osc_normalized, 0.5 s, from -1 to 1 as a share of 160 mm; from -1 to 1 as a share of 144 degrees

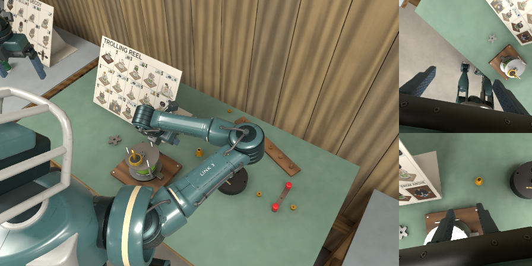R 437 -203 154, 38 -19 -90, -45 -89 0, 42. L 438 208 415, 0 0 -100, 0 -100 0, 110. Base. Camera -223 -403 990, 64 9 -77, 11 -99 -3

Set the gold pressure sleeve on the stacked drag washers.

[0.310, -0.472, -0.442, 0.013, 0.027, -0.016, 0.23, 0.000, 0.000, 0.000, 0.000, 0.000, 0.000, -1.00, 0.000, 0.000, 0.000]
